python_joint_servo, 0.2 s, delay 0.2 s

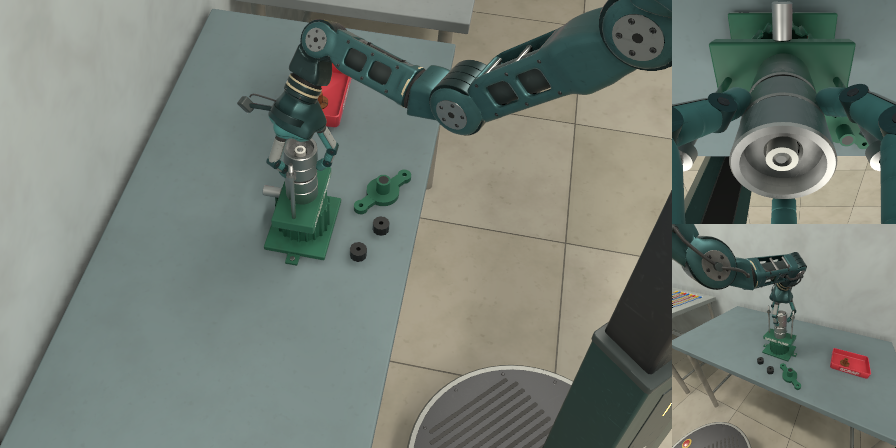R joints -19 34 58 40 -88 97, 524 227 191, 0 0 -100, 21 -98 0, 53, tips 0 -34 152, 29 17 152, -32 18 152. Torso joints 833. Base. Camera -369 773 1363, 50 -35 -79, -57 -82 0
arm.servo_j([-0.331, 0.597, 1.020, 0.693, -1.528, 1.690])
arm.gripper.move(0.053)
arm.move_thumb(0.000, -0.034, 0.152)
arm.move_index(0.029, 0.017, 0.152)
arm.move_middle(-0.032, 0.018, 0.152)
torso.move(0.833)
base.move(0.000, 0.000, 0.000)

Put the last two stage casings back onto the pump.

arm.servo_j([-0.331, 0.600, 0.995, 0.694, -1.511, 1.676])
arm.gripper.move(0.062)
arm.move_thumb(0.000, -0.041, 0.152)
arm.move_index(0.035, 0.020, 0.152)
arm.move_middle(-0.037, 0.021, 0.152)
